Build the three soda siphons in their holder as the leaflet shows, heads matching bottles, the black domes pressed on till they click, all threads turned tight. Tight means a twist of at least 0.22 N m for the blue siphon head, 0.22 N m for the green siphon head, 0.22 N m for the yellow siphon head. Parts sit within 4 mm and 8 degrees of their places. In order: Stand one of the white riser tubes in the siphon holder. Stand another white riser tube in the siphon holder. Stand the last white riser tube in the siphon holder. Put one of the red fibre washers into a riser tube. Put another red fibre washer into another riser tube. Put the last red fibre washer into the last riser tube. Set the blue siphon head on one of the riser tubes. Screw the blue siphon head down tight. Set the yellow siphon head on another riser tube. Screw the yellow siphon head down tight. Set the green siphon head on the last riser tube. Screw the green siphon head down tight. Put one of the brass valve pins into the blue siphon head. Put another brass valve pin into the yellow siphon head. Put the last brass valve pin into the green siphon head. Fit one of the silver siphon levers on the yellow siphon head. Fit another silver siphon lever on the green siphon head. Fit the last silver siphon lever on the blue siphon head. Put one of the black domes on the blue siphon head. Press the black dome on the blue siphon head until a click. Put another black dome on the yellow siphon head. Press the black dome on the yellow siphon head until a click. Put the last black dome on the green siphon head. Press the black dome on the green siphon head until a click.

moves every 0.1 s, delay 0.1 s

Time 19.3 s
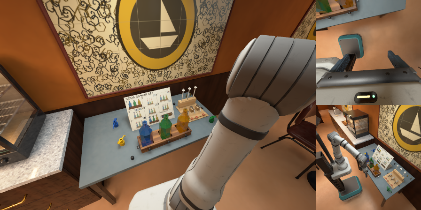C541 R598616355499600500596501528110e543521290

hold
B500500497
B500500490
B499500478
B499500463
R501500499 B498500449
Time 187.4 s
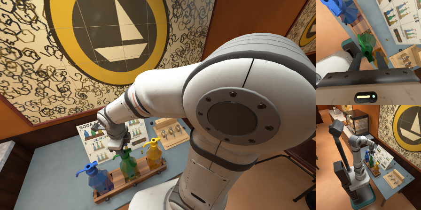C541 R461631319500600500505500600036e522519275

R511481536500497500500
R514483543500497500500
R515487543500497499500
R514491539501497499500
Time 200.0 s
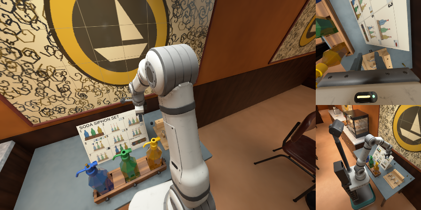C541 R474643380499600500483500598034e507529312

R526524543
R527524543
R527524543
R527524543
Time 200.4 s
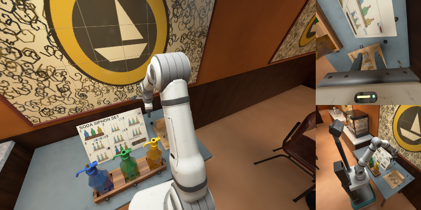C541 R485653398499600500483500599034e509538328

R526524543
R526524543
R527524543
R527524542
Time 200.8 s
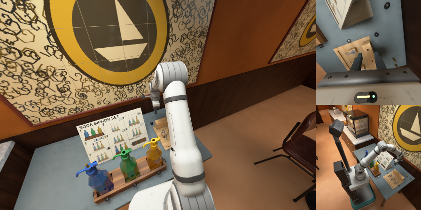C541 R496664416499600500483500598034e512550343

R527523542
R526523542
R526523543
R526524543
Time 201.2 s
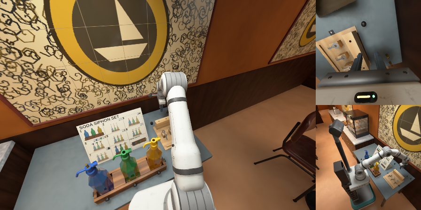C541 R508674434499600500483500598034e518566356

R527523542
R526523540
R522523536501500499500
R517524527
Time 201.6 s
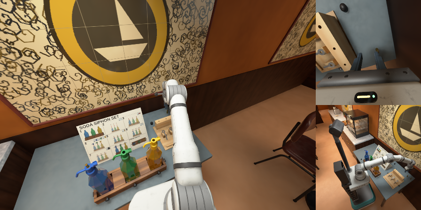C541 R519684452499600500483500598034e523588367

R510524518
R505521509
R502516504
R501508501
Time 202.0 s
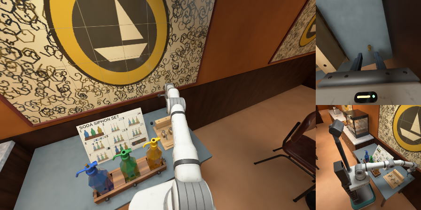C541 R524694461500600500483500598034e526609371

R500503500
hold
hold
hold
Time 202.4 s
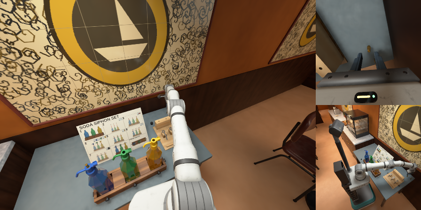C541 R524696461500600500483500598034e526611371

R500503500
R499508501
R498514501
R497517501
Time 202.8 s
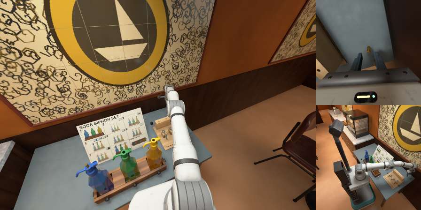C541 R524698461500600500483500598034e526613372

R498518501
R500515501
hold
R500502500
